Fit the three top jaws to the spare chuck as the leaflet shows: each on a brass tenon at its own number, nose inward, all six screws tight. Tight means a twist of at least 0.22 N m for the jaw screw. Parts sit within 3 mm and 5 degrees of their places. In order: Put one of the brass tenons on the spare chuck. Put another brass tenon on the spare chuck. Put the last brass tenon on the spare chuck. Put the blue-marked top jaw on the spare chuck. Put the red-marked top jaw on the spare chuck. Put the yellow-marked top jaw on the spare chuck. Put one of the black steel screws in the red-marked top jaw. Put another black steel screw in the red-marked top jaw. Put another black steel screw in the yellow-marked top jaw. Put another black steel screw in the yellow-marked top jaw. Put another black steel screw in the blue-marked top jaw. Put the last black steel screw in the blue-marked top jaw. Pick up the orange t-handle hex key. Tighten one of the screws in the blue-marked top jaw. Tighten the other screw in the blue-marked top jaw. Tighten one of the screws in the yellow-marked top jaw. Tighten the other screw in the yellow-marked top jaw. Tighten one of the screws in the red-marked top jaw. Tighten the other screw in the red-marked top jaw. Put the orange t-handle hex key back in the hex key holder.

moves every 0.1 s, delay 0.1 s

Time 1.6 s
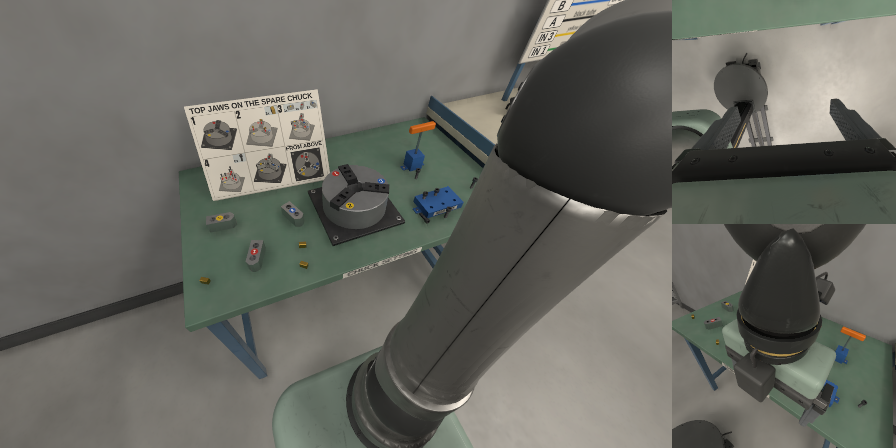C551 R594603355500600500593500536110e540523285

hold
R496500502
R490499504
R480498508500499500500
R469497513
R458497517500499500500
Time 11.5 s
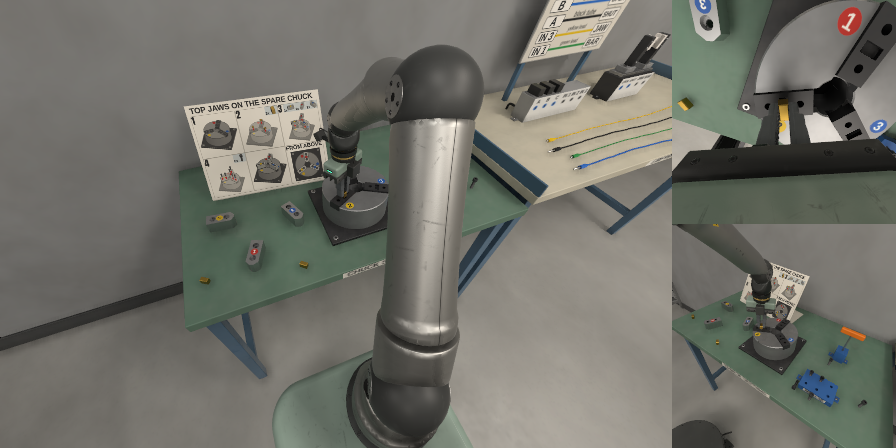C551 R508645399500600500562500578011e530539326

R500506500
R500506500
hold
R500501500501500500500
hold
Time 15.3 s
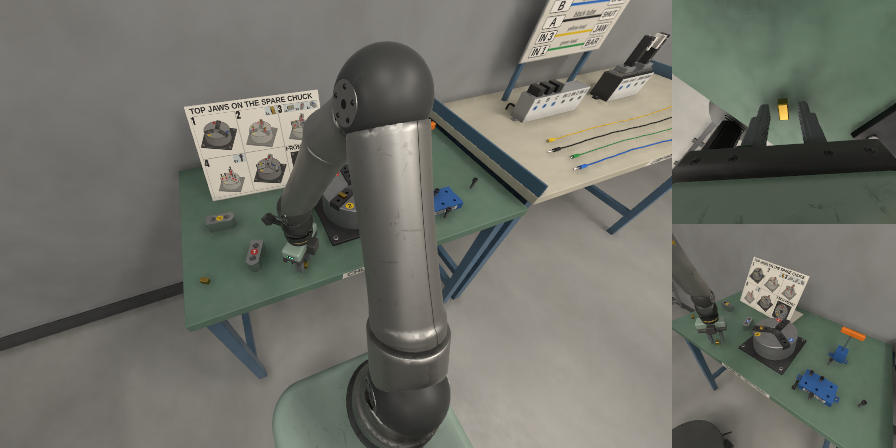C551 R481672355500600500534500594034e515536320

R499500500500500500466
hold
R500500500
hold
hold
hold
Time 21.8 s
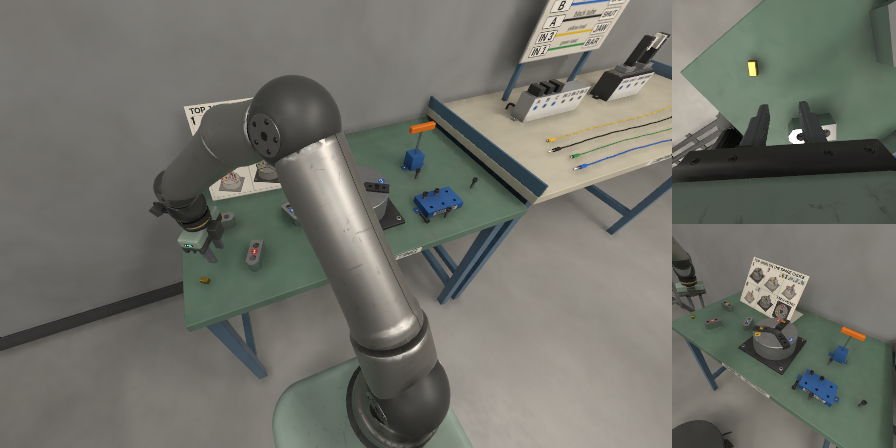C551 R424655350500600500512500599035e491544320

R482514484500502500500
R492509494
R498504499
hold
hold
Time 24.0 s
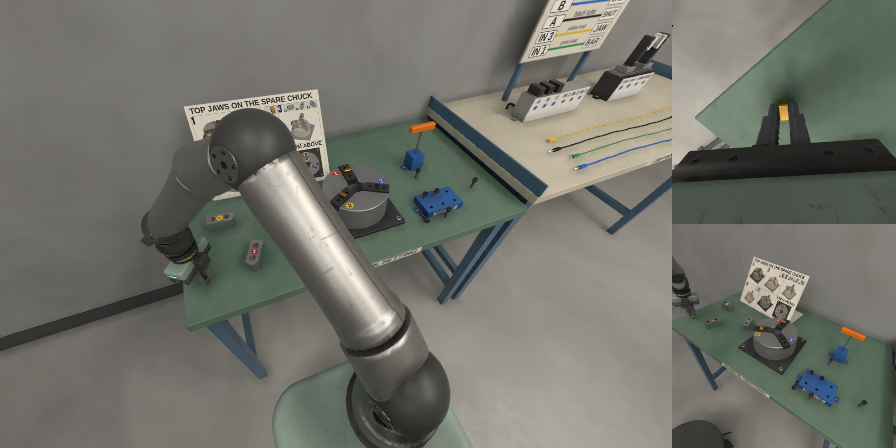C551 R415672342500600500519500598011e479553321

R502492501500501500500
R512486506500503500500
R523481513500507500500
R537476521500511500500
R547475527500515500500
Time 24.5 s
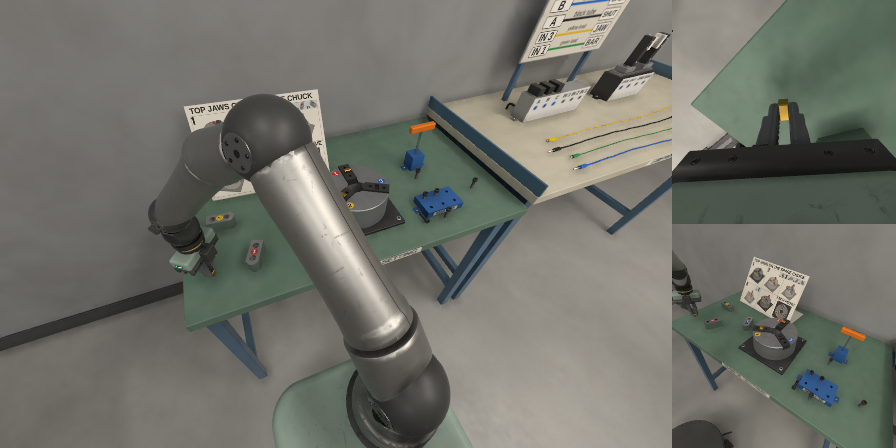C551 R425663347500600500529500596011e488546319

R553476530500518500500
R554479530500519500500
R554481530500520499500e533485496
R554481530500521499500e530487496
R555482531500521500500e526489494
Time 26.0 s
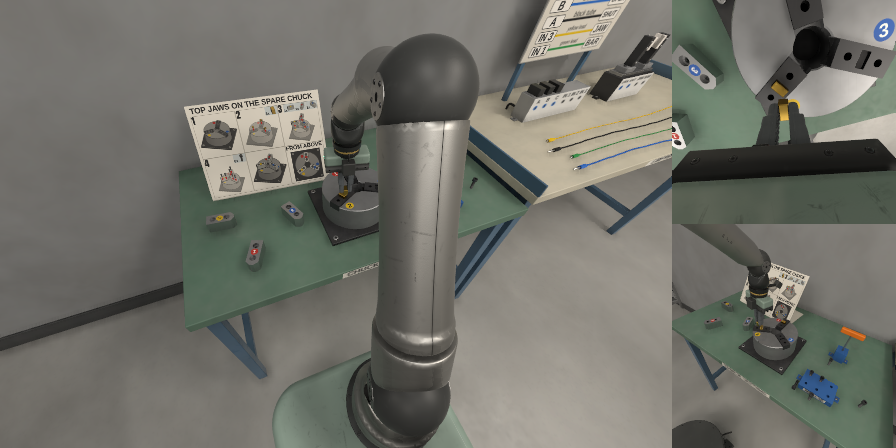C551 R513638397500600499600500509011e525534319

R553504529500517500500
R540511522501512500500
R525516514501507500500
R512513507
R503509503500501499500
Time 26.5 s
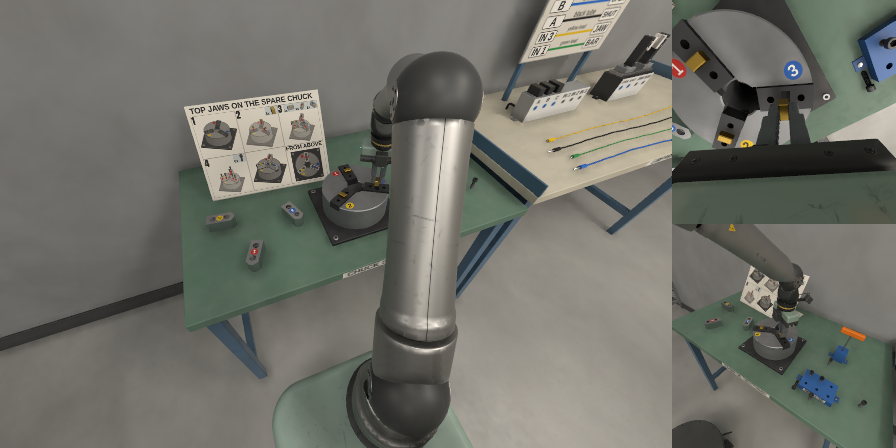C551 R535643409499600500599501486011e532542330

R499504500
hold
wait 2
R500501500
R500503500
R500504500
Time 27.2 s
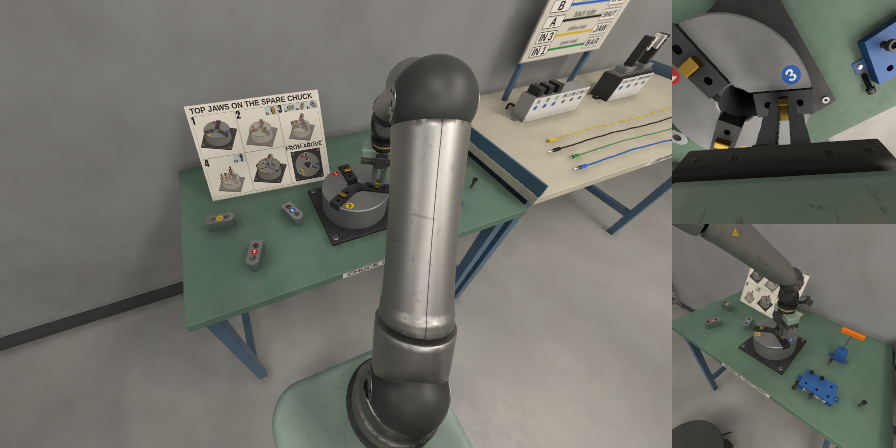C551 R535645409500600500599500485011e532542330

R500505500
R500506500
R500506500
hold
hold
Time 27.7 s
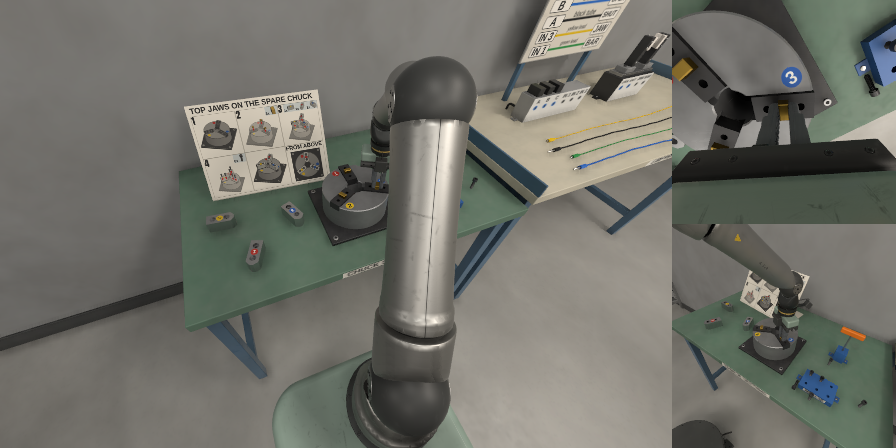C551 R535648409500600500599500485011e532543332

hold
R500500500500500501516
hold
hold
hold
hold
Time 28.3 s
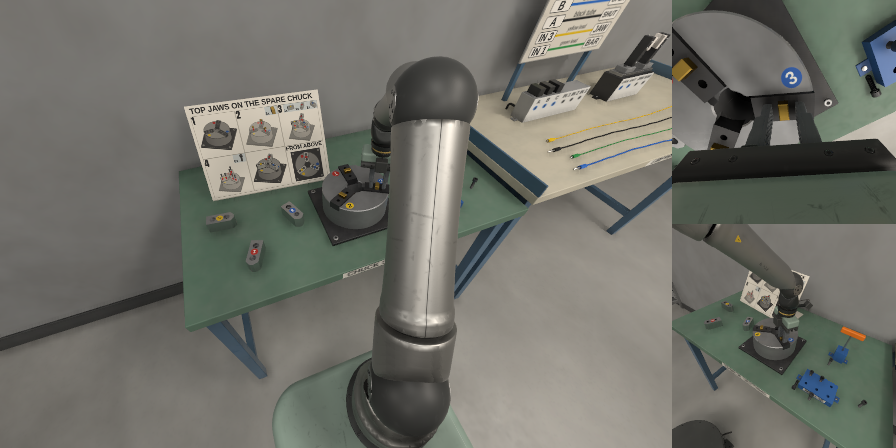C551 R535648409499600500599501485027e532543332

hold
R500496500
R498491500
R490485499501497500500
R478481497501493500507
R460484494500486499500
R444490492499479499515
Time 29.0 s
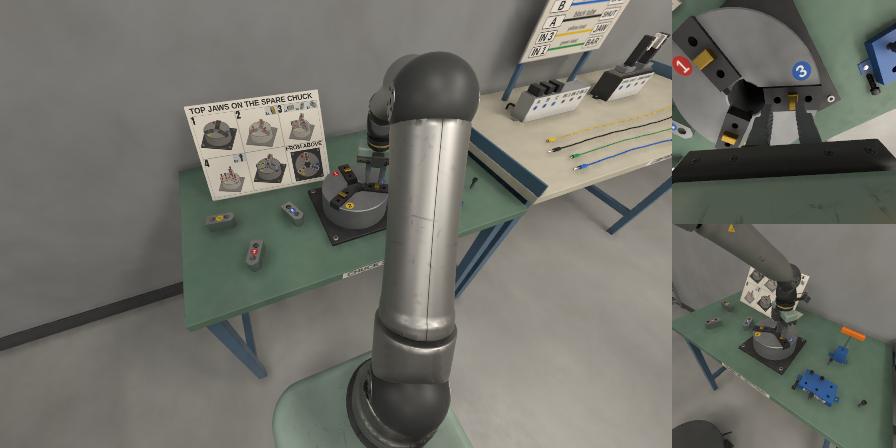C551 R530642409499600501600501490034e530541328

R437497491500475500500
R436503490500473500509
R437508490500473500500
R436513491500473500500e484508508
R439519492500475500500
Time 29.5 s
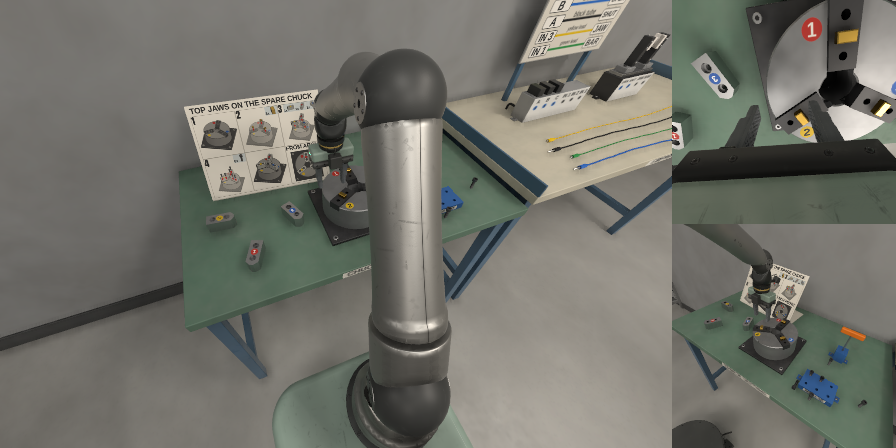C551 R497641404500600500593500536058e520540327

R443525492500478501500
R456530493500484501500
R471531496500491500500
R486523498500496500500
R495513499
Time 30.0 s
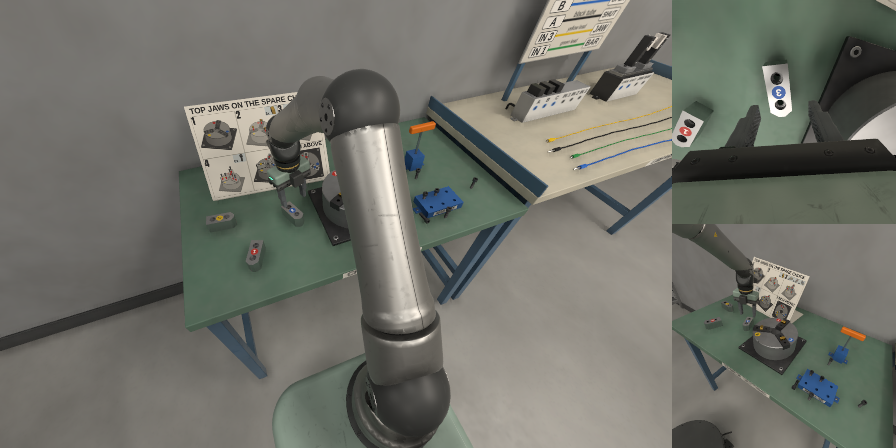C551 R469656400500600500574500567058e509549335

R500505500
hold
hold
hold
R501507500
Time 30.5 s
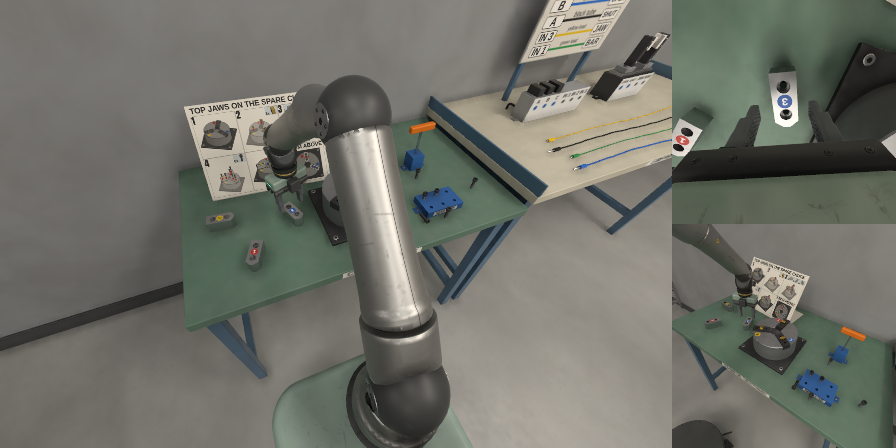C551 R469658400500600500574500567058e509550336

R501514500
R501519500
R500520500
R500516500
R499509500
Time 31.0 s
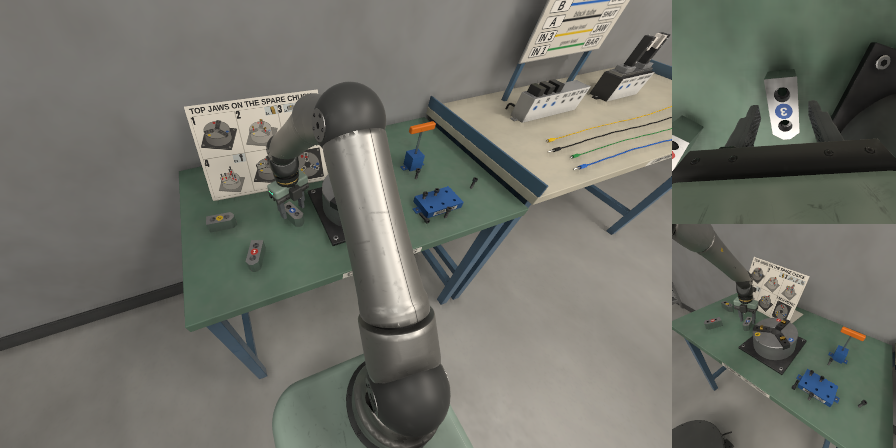C551 R469667400500600500574500567058e508553338

R500503500
R500501500
hold
R500500500500499500460
R500500500500499500460
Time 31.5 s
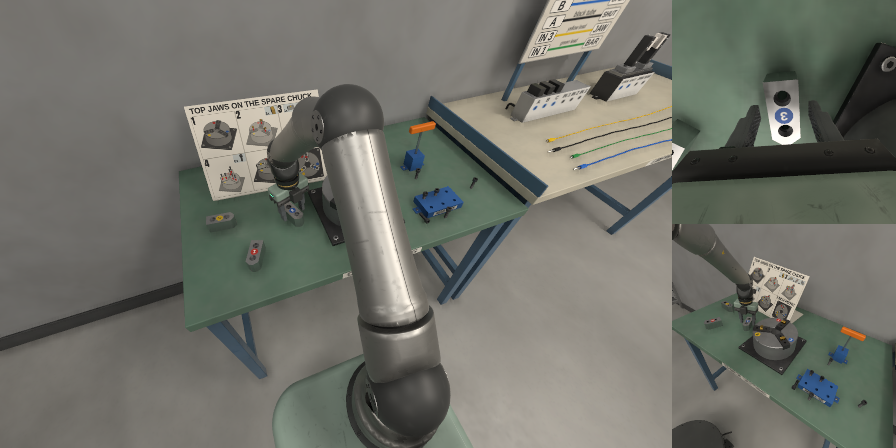C551 R469668400500600500574500568042e508554339

R500500500500500500460
R500500500500500500490
R500500500500500500490
R500500500500500500490
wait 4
R500497500
R500493500
R501482500500501500500
R504471501500504500500
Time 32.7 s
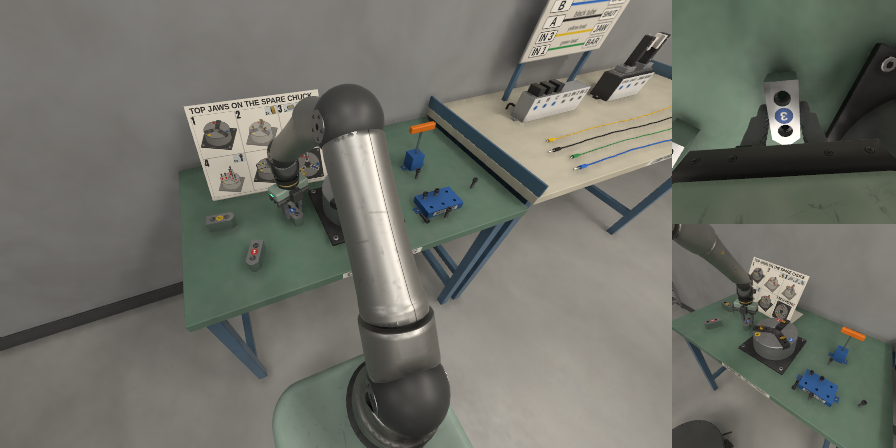C551 R469667400500600500574500568035e508553338

R513458503500512500500
R523447504500521500500
R534447505501532500500
R541457506501542500500
R543469507500546500500
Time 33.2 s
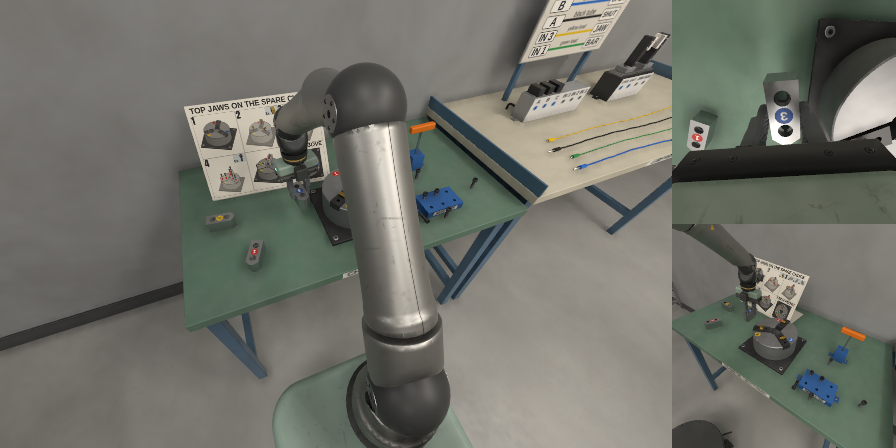C551 R479645401500600500591500541035e513543329

R542476507500547500500
R540481506500547500500
R540485505500547500500
R540489505500547500500
R540492506500547500500
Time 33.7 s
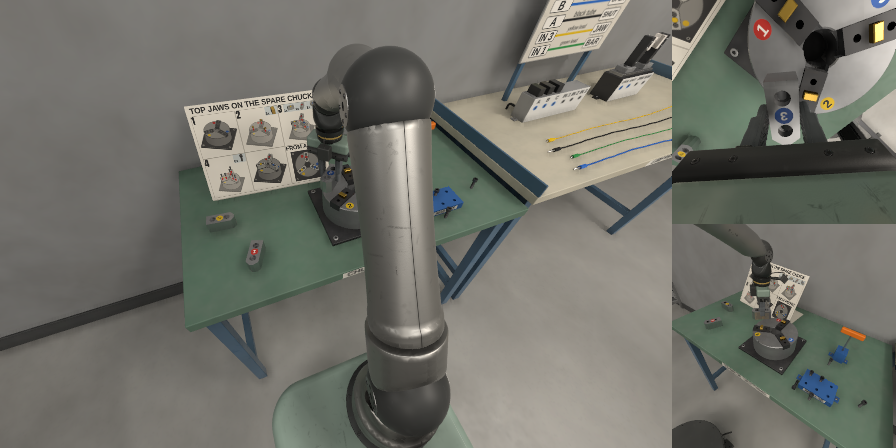C551 R502634405500600500589500454035e517538323

R540494506500547500500
R542497506500547500500
R543501506500546499500
R542505506500542499500
R532510505500531500500
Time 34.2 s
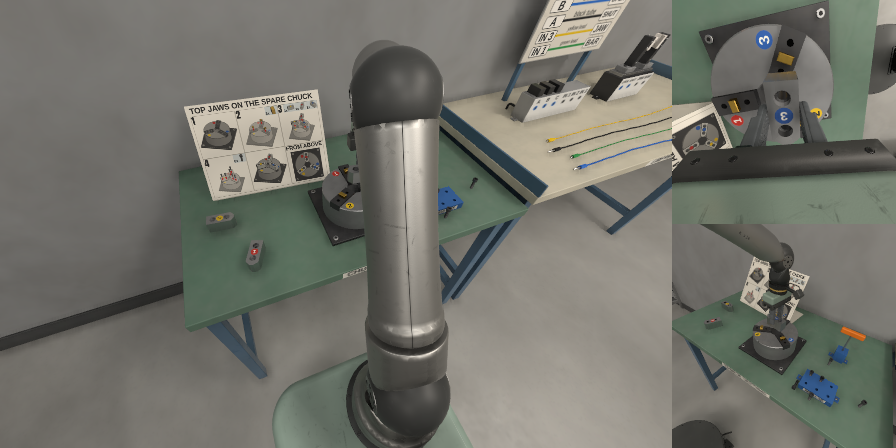C551 R525632408500600500518500402035e519539325

R521511503501518500500
R509509501500508500500
R502505500
R500501500
hold
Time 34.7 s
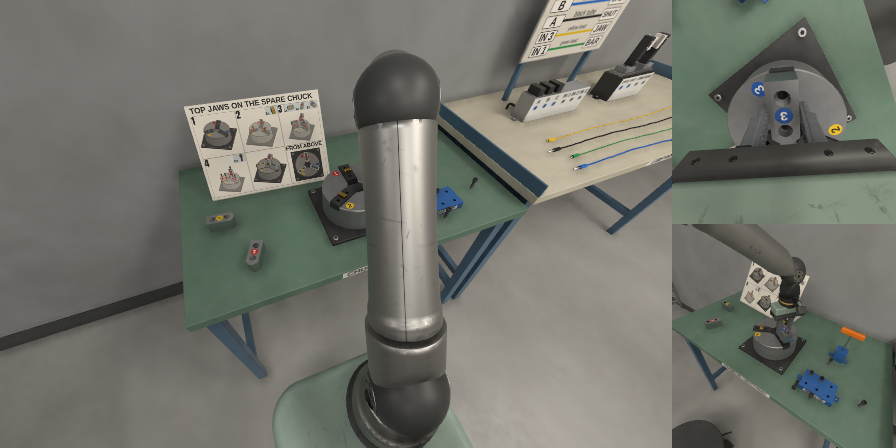C551 R535638410500600500485500401035e521542329

hold
hold
R500499499500501500500
R500500499
R500501500
R500503500
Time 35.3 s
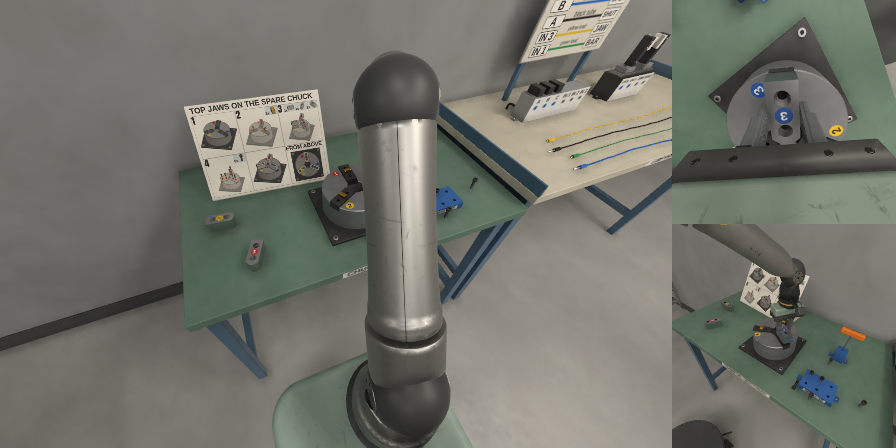C551 R535639409500600500485500401035e521542329

R500504500
R500504499
R500504499
R500503500501500500500
hold
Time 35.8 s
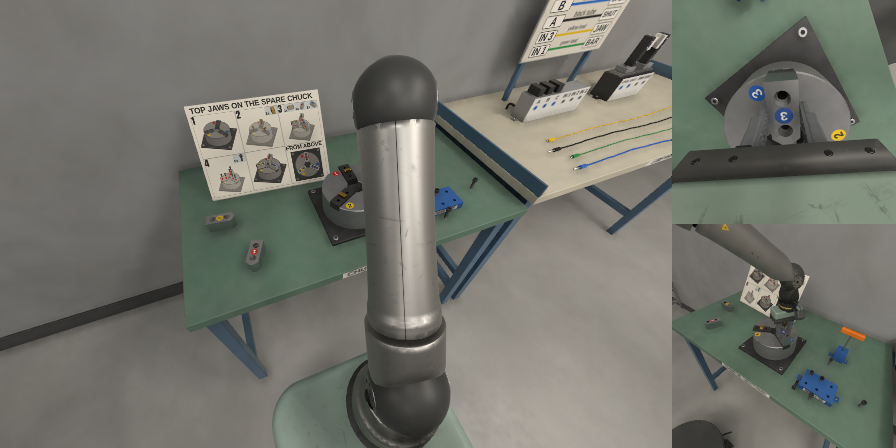C551 R535642409500600500485500401035e520543330

hold
R500500500500500500515
hold
hold
hold
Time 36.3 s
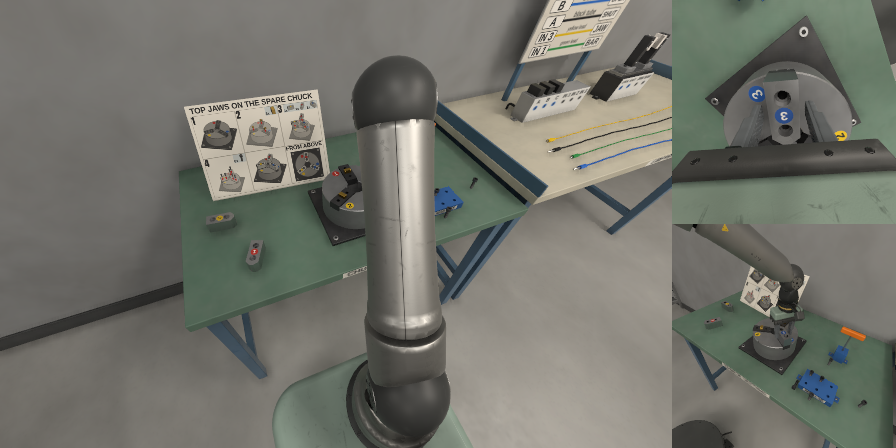C551 R535643410500600500485500401050e520543330

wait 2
R500498500
R500494500
R499487499
R495482497500498500500
R479483489500490500500
R462487479500482500500
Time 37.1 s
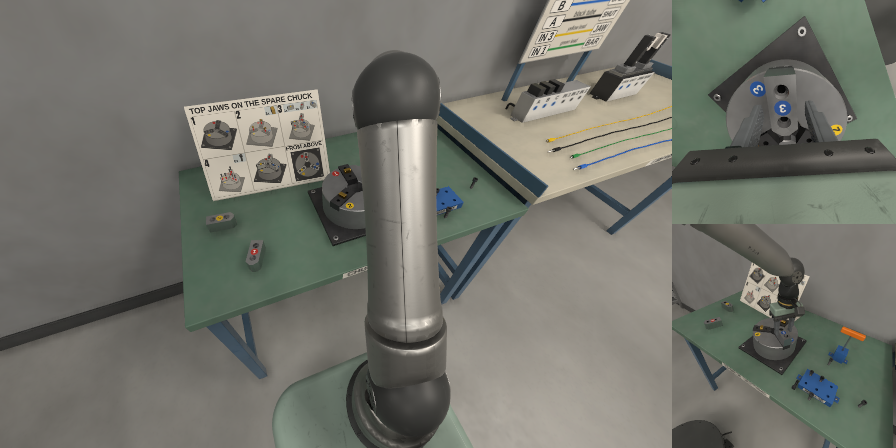C551 R533636408500600501488501401050e520539325

R450494472500476500500
R446501470499471500504
R443506469499468500500
R443509469500467500505
R444511469500466500500
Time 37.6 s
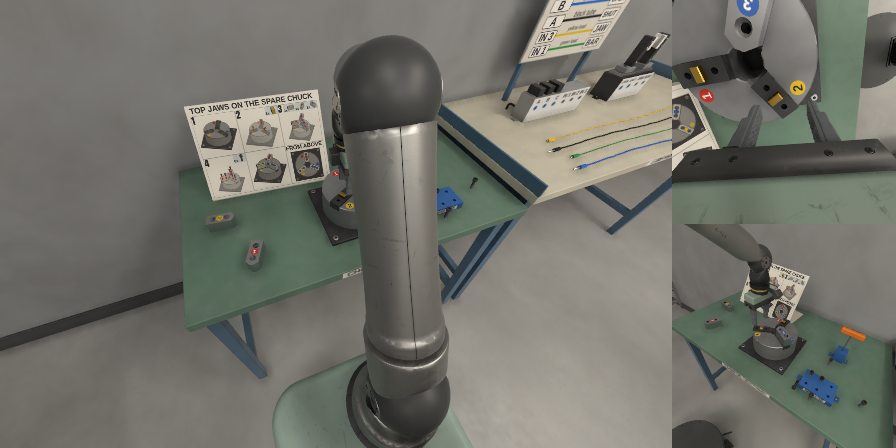C551 R507635394500600500533500406054e515533315

R444512469500466500500
R444514469500466500500e491499495
R445516470500467500500
R446517471500468500500
R445519469499469500503
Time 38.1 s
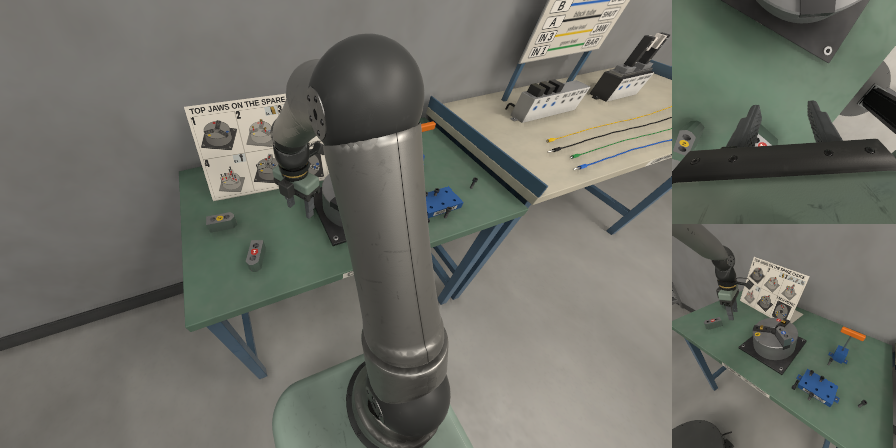C551 R477643377500600501584500445056e509532310

R447521470499472500500
R450523474500475501500
R462521480500481501500
R476518486500489500500
R488513493500495500500
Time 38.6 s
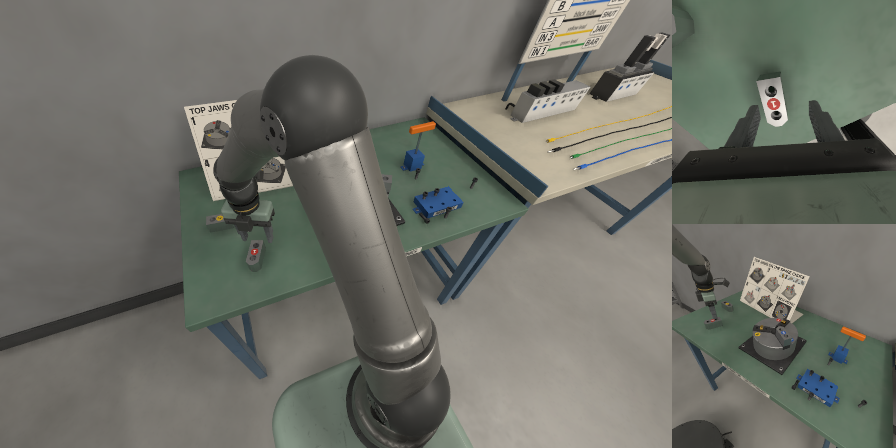C551 R450654363500600500600500493059e498537313

R494508497
hold
R500501500
hold
hold
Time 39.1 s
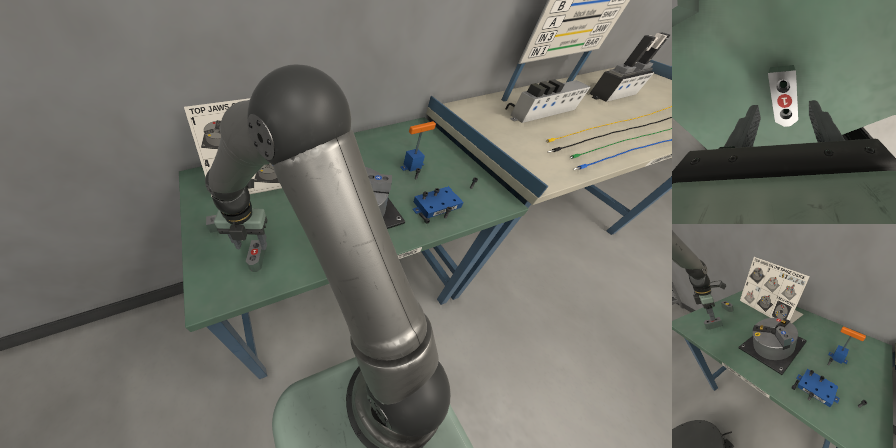C551 R446658361500600500600500497059e495539314

R500507500500499500500
R501514500
R501519500
R501520500
R500516500
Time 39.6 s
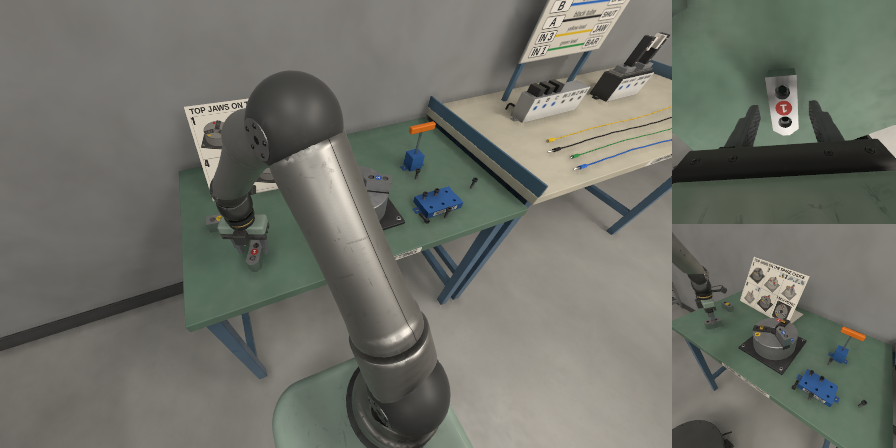C551 R446665361500600500600500498059e493541317

R500509500
R500503500
hold
R500500501500500501460
R500500501500500501460
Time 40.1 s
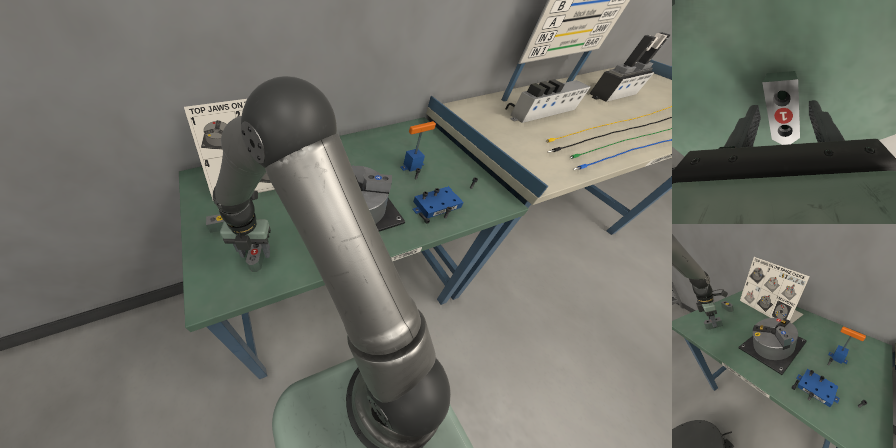C551 R446668361500600500600500498055e491543319

R500500500500500500461
hold
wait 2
R500496500
R502492502
R508482508500499500500
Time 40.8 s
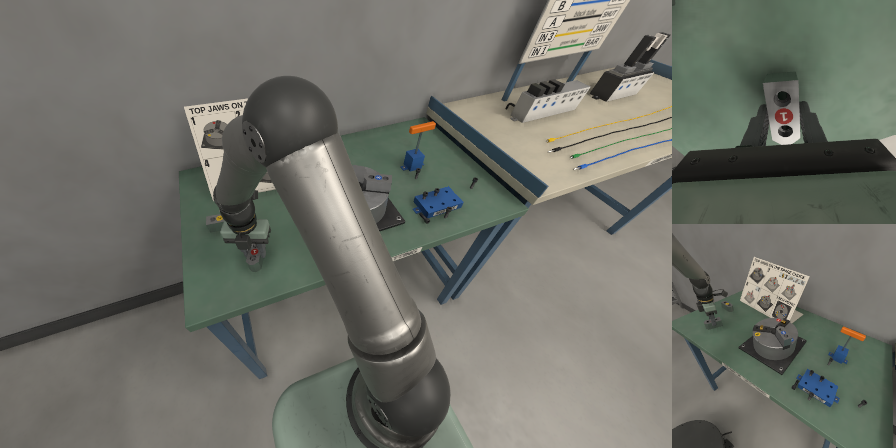C551 R447668361500600500600500498035e492543319

R516474517500498500500
R528468529500496500500
R537467537500494500500
R541469541500493500500
R542472542501493500500
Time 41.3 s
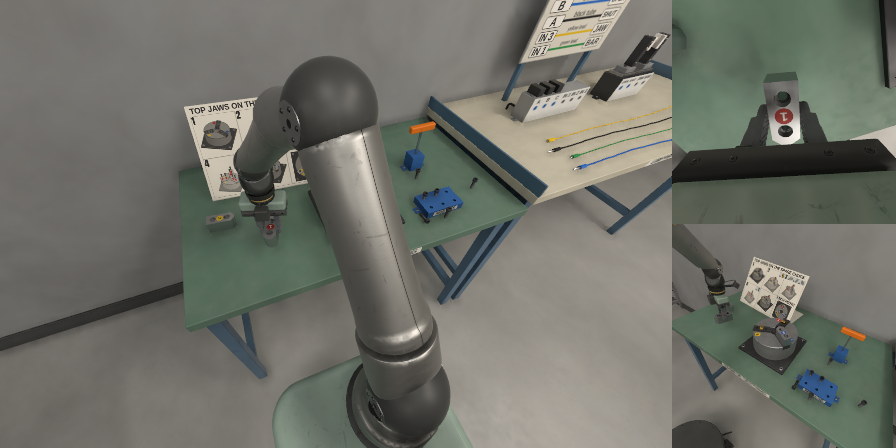C551 R463652377500600499600500507035e505538319

R543474543501493500500
R544475543500492500500
R543477544500492500500
R543479544500492500500
R544481544500492500500
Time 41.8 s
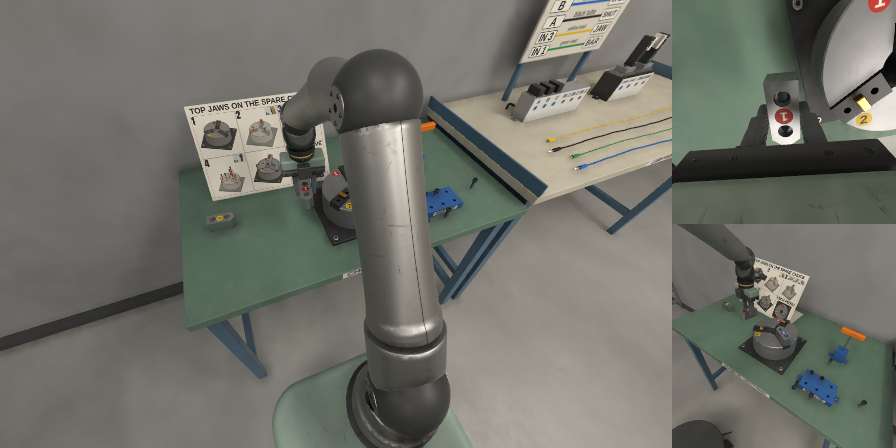C551 R484641399500600500598500521035e514539324

R545483545501492500500
R545487545501493500500
R543491543500494500500
R534500534500495500500
R523507523501496500500
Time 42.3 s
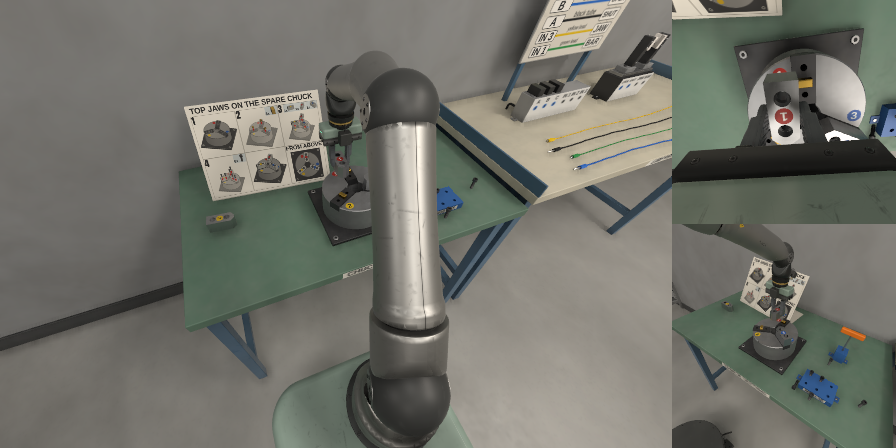C551 R508635423500600499594501534035e524548337

R511508511
R503505503
hold
R499499499
hold
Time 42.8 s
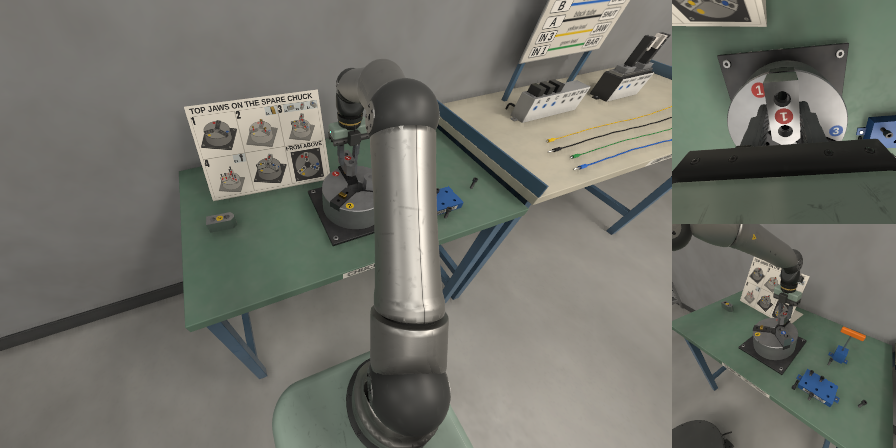C551 R513639427500600500593500537035e527553342

hold
R500498500
R499499500
R499501500
R500503500
R501504500
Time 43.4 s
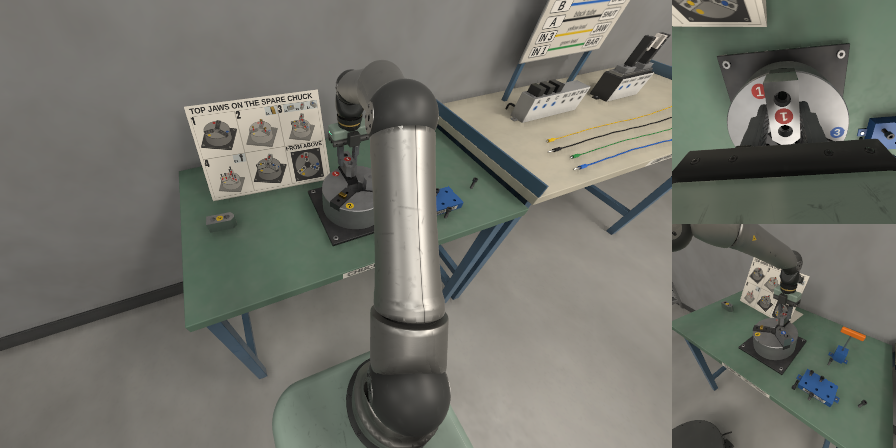C551 R513640427500600500593500536035e526554342

R500504499
R500503499
R500502500
hold
R500499500
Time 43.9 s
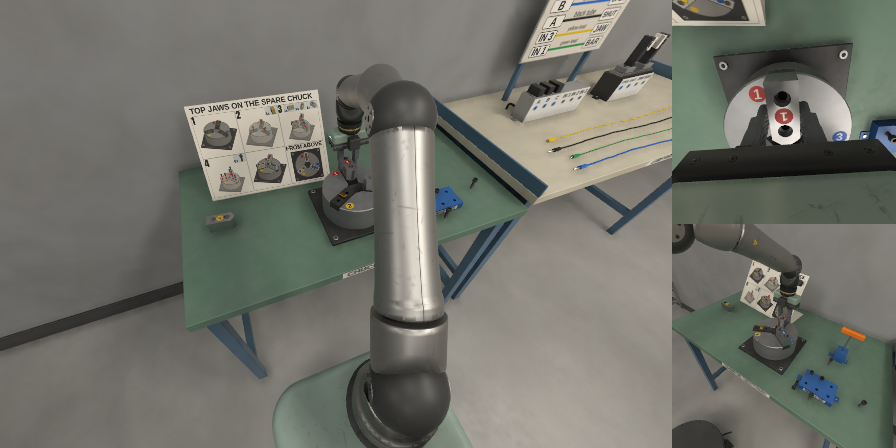C551 R513643427500600500593500536035e526555343

hold
hold
R500500500500500500515
hold
hold
hold
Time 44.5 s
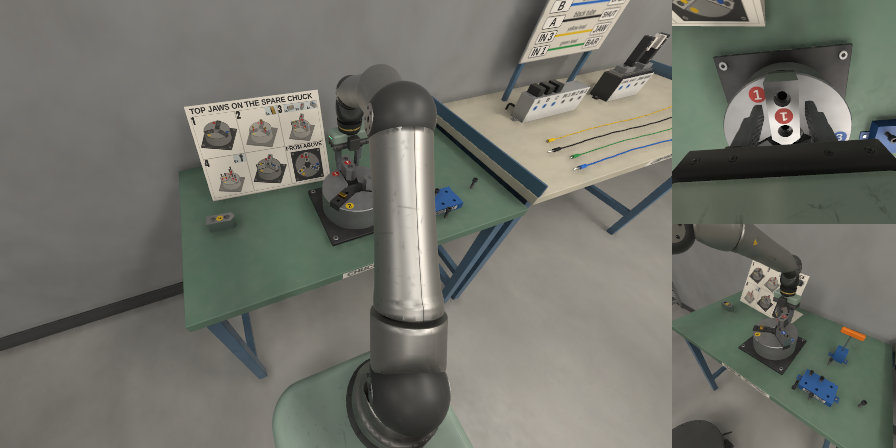C551 R513643428500600500593500536050e526555343

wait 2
R500497499
R499492499
R497485499
R492481498500503500500e499495495
R474483491500511500500e490492492
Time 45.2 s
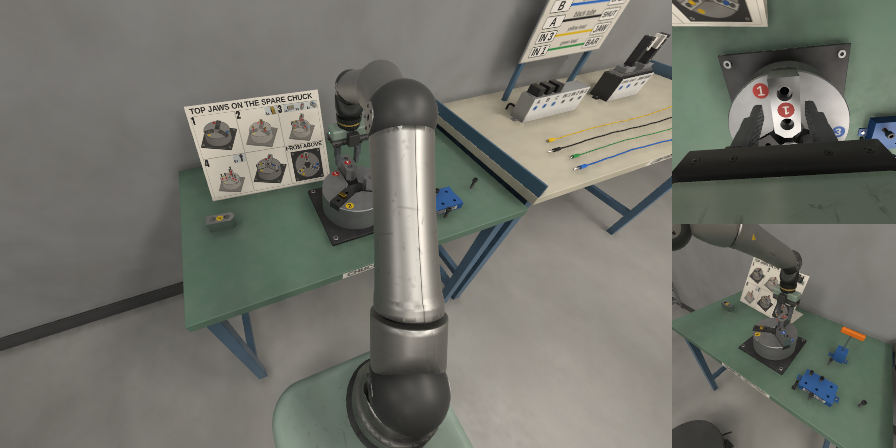C551 R512638427500600500593500536050e526553342

R455489484500519500500
R442496479500525499500
R441502478500528500504
R439507478500530500500
R439509478499532500504
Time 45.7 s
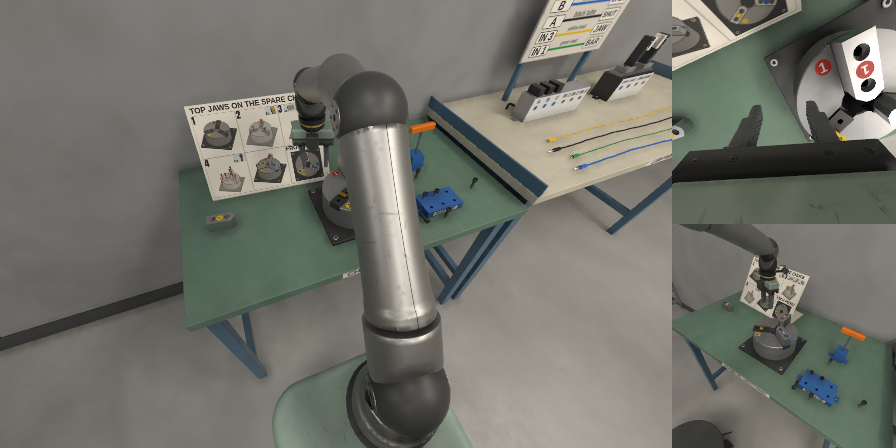C551 R481635416500600500599500488054e510549335

R439511478500533500500
R441512479500533500500
R440513479500532501500
R440515479500532501500
R441516478500531500500
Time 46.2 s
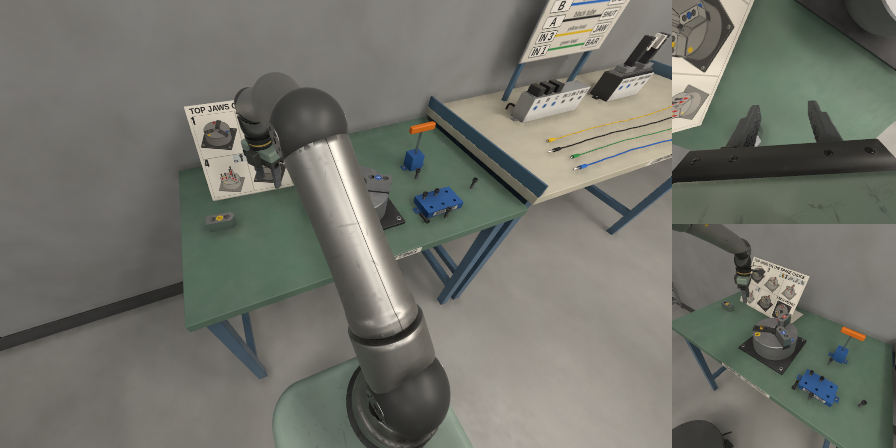C551 R451642405500600500578500437057e495552331

R441518479500530500500
R442521480500528500500
R445523480500525500500
R455522484501520500500
R469519489501513500500
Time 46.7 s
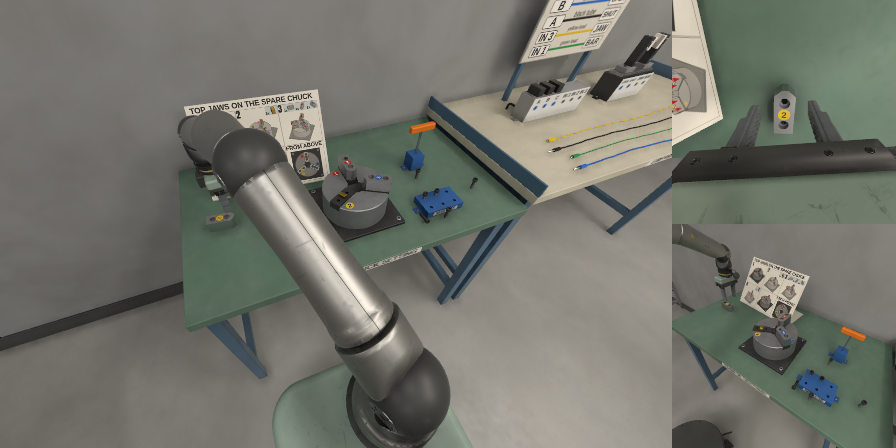C551 R420653394500600499535499406057e475563328

R483514494500507501500
R493509498
R499504500
hold
hold
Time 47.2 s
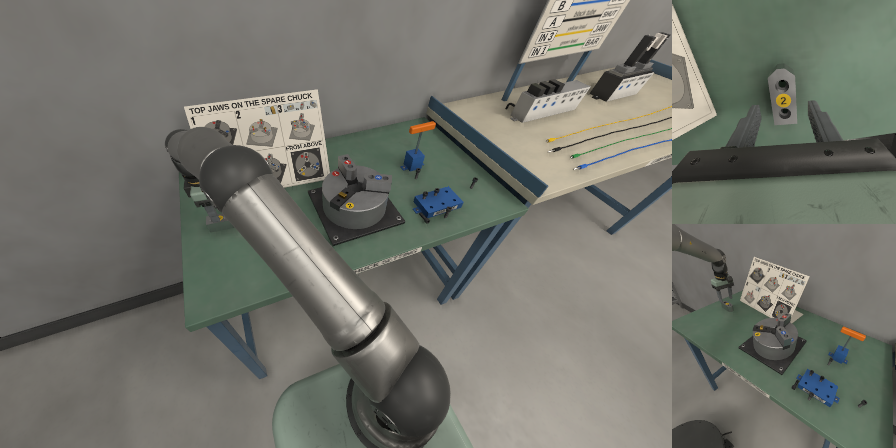C551 R413658392500600500526500404057e468569327

hold
R500507500
R500514500
R500519500500501500500
R500520501
R500516500
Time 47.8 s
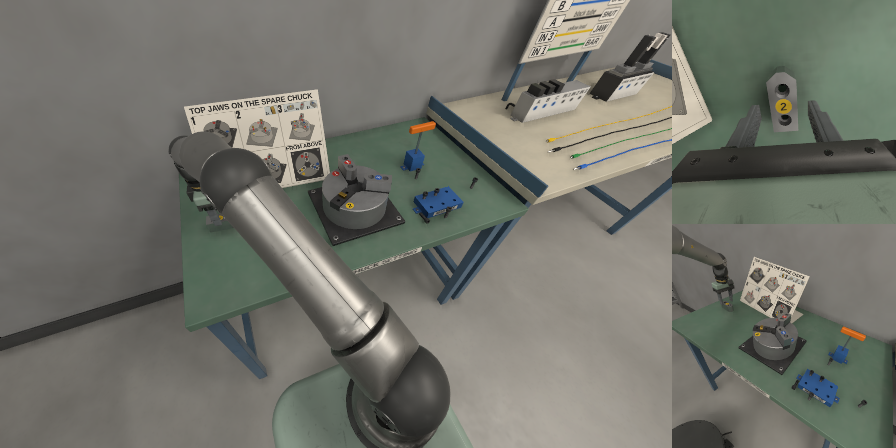C551 R413664392500600500526500403057e468571327

R500509500
R500503500
hold
R500500500500500500460
R500500500500500500460
